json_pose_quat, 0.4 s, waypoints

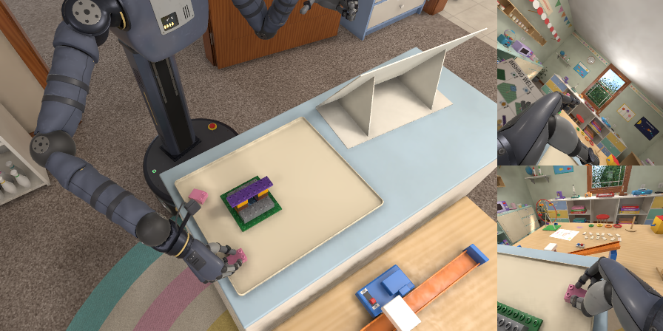R 677 -329 833, 17 62 -77, 96 -27 0, 7, tips 15 29 124, 17 58 126, 6 44 67, -10 40 59, -21 40 53. L 485 212 1166, 52 -86 -1, -84 -51 -18, 96, tips 15 12 123, 21 -106 124, 4 -106 125, -13 -107 122, -28 -104 102. Camera 906 -481 1662, -40 38 -84, 72 70 -3
{"right": {"position": [0.677, -0.329, 0.833], "rotation": [0.208, -0.749, -0.567, -0.272], "gripper": 0.007, "thumb": [0.015, 0.029, 0.124], "index": [0.017, 0.058, 0.126], "middle": [0.006, 0.044, 0.067], "ring": [-0.010, 0.040, 0.059], "little": [-0.021, 0.040, 0.053]}, "left": {"position": [0.485, 0.212, 1.166], "rotation": [0.288, 0.585, -0.405, 0.641], "gripper": 0.096, "thumb": [0.015, 0.012, 0.123], "index": [0.021, -0.106, 0.124], "middle": [0.004, -0.106, 0.125], "ring": [-0.013, -0.107, 0.122], "little": [-0.028, -0.104, 0.102]}}

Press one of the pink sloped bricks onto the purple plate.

{"right": {"position": [0.663, -0.311, 0.879], "rotation": [0.210, -0.747, -0.568, -0.274], "gripper": 0.000, "thumb": [0.016, 0.045, 0.119], "index": [0.019, 0.043, 0.120], "middle": [0.006, 0.044, 0.063], "ring": [-0.010, 0.041, 0.057], "little": [-0.021, 0.041, 0.051]}}
